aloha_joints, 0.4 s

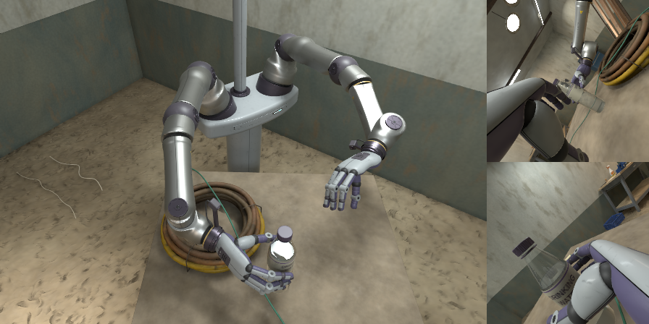R joints 31 61 38 73 52 -24, 738 -410 122, 42 88 -23, 90 -43 1, 91, tips 16 -2 137, 27 105 138, 5 105 138, -17 106 134. L joints -14 77 42 -115 -48 50, 716 -182 142, 42 -50 -76, 12 86 -50, 90, tips 16 2 137, 27 -104 138, 6 -105 138, -17 -105 134. Camera 1031 -720 842, -59 41 -70, 57 82 0
[-0.253, 1.342, 0.728, -2.009, -0.831, 0.875, 0.85, 0.016, 0.002, 0.137, 0.027, -0.104, 0.138, 0.006, -0.105, 0.138, -0.017, -0.105, 0.134, 0.544, 1.063, 0.665, 1.279, 0.914, -0.422, 0.86, 0.016, -0.002, 0.137, 0.027, 0.105, 0.138, 0.005, 0.105, 0.138, -0.017, 0.106, 0.134]

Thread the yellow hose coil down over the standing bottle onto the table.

[-0.253, 1.343, 0.728, -2.009, -0.831, 0.875, 0.61, 0.016, -0.013, 0.137, 0.026, -0.092, 0.138, 0.005, -0.091, 0.138, -0.015, -0.091, 0.134, 0.578, 1.062, 0.637, 1.254, 0.955, -0.388, 0.71, 0.016, 0.006, 0.137, 0.027, 0.100, 0.139, 0.005, 0.103, 0.138, -0.017, 0.103, 0.134]
